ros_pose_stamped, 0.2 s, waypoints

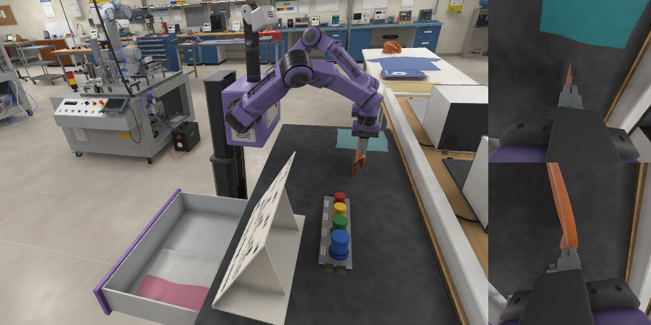R 521 -100 943, 0 0 -100, 100 2 0, 2. L 516 102 943, 0 0 -100, 100 2 0, 2. Base. Camera 446 -1195 1502, -32 81 -50, 94 33 -7
right_pose: {position: {x: 0.5209, y: -0.1001, z: 0.9429}, orientation: {x: -0.699, y: -0.716, z: -0.001, w: 0.000}}
right_gripper: {position: 0.0020}
left_pose: {position: {x: 0.5158, y: 0.1024, z: 0.9434}, orientation: {x: 0.699, y: 0.715, z: 0.000, w: 0.002}}
left_gripper: {position: 0.0020}
base: {forward: 0.0000, left: 0.0000, turn_left: 0.000}

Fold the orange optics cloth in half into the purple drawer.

right_pose: {position: {x: 0.4823, y: -0.0952, z: 0.9506}, orientation: {x: -0.701, y: -0.713, z: 0.002, w: 0.001}}
right_gripper: {position: 0.0000}
left_pose: {position: {x: 0.4786, y: 0.1081, z: 0.9511}, orientation: {x: 0.699, y: 0.715, z: -0.001, w: 0.000}}
left_gripper: {position: 0.0000}
